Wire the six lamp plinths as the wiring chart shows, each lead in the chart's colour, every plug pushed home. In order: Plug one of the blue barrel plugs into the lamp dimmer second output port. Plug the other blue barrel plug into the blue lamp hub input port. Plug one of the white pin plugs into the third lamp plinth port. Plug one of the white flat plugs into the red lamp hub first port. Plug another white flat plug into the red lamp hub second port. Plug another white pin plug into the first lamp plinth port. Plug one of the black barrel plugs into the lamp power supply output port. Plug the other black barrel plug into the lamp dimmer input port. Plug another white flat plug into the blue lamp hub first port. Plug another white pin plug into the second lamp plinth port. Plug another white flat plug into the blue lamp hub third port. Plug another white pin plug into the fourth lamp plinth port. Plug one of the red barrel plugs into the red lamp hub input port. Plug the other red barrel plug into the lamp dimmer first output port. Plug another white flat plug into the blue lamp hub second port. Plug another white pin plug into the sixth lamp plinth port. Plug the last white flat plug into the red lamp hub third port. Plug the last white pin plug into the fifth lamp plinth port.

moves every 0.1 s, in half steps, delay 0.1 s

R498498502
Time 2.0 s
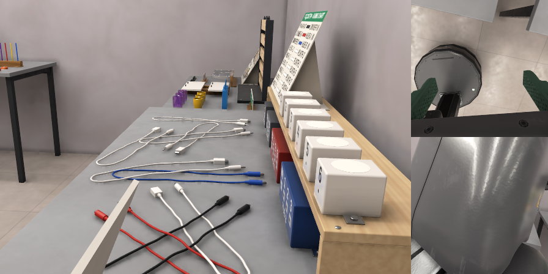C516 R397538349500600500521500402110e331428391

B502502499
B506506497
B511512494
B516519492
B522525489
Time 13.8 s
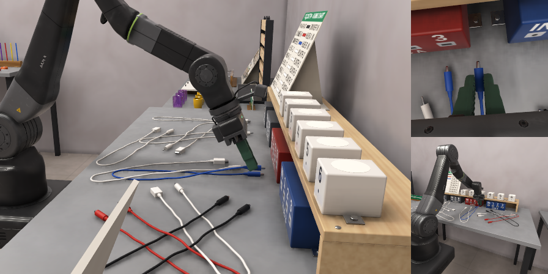C516 R527581462545589495490500401010e428477491

R500496546
R502494574
R505494596
R504494608500498500500
R504492612
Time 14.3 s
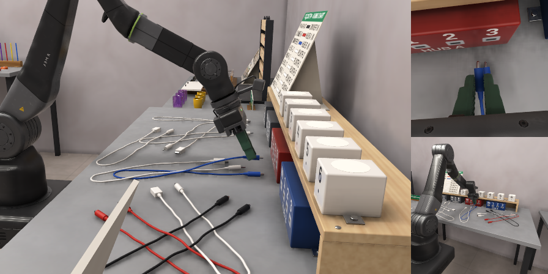C516 R529580483545589495490500400010e426476499

R504492612
R506494612
R506494614
R506492614
R504492612
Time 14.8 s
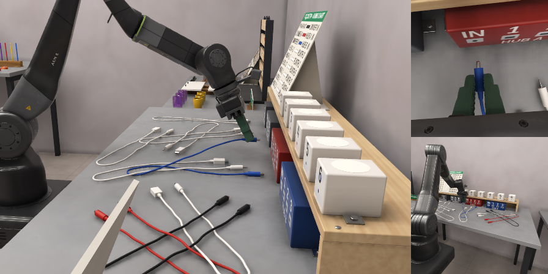C516 R531578515545589495490499400010e426477512

R506494608502498500500
R513502597
R520510579
R526518547500498498500
R525520517
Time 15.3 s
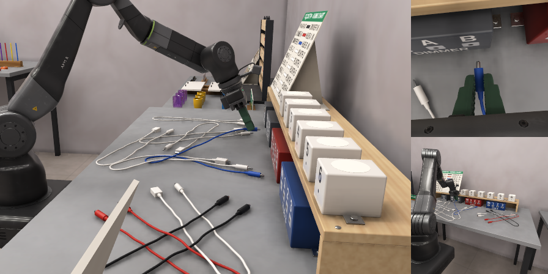C516 R536580539545589496491499400010e431483523

R514512501
hold
hold
hold
hold
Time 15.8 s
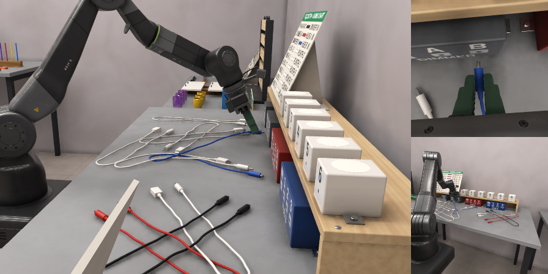C516 R538582539545589496492500400010e433484524

hold
hold
R498498496
hold
hold
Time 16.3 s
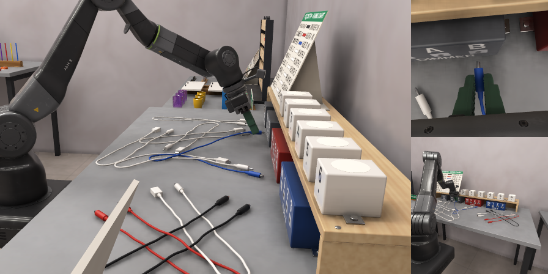C516 R538582539545589496492500400010e433484523

hold
R506498498
R514498497
R514500495
R512498497
R512498499
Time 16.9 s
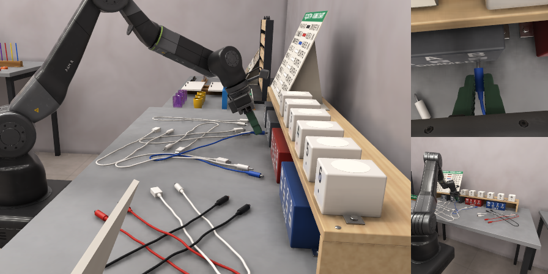C516 R541582538545589496492500400011e436485524

R516498497
R518498497
R520498497
hold
hold
